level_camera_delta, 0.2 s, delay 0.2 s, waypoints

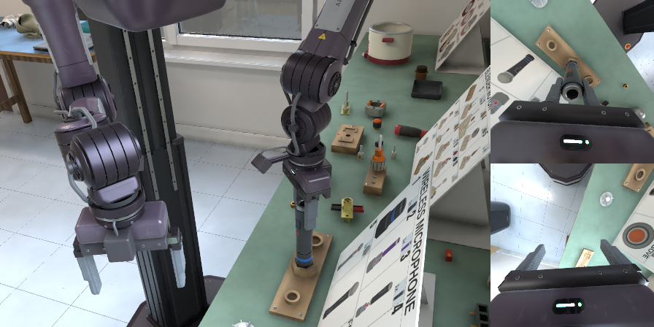R -182 481 480, 0 100 0, 100 0 5, 110. L 81 561 710, 0 100 0, -31 0 95, 37. Base. Camera 1491, -3 52 85, 100 6 0

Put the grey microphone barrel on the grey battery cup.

R500500500500500500500 L501500499500497500512 B501500500
